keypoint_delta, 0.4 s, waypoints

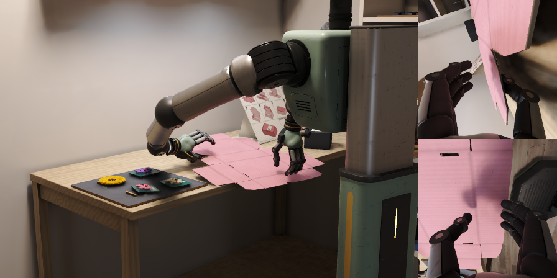R 267 530 2008, -13 98 17, 63 21 -75, 54, tips 0 -38 146, 23 33 146, 0 33 146, -23 33 146. L -21 499 2173, 70 20 68, -40 91 14, 45, tips 0 26 145, 23 -37 146, 0 -36 146, -23 -35 147. Base. Camera 563, 0 21 98, 100 1 0

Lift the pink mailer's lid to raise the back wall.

R507490558464457542449494561t500504499i500501500m500501500r500501500 L502499498504476502491518503t500487496i500509499m500508499r500509499 B500500500
